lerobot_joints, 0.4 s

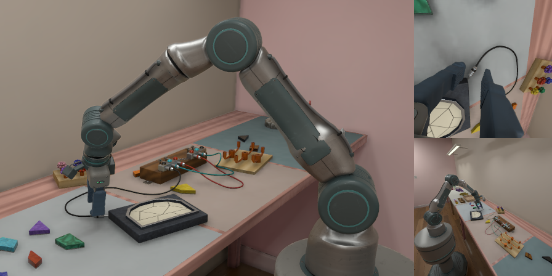R joints -18 34 95 -31 41 167, 660 113 54, 32 -25 -91, 73 -55 41, 36. Torso joints 101. Base. Camera -200 1020 604, 48 -83 -29, -86 -51 3
{"j1.pos": -17.7, "j2.pos": 34.1, "j3.pos": 95.3, "j4.pos": -31.0, "j5.pos": 40.9, "j6.pos": 167.1, "grip.pos": 40, "t1.pos": 100.5, "forward.pos": 0.0, "left.pos": 0.0, "turn_left.pos": 0.0}

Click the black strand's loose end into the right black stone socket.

{"j1.pos": -14.7, "j2.pos": 37.4, "j3.pos": 90.3, "j4.pos": -18.1, "j5.pos": 44.3, "j6.pos": 154.2, "grip.pos": 26, "t1.pos": 100.5, "forward.pos": 0.0, "left.pos": 0.0, "turn_left.pos": 0.0}
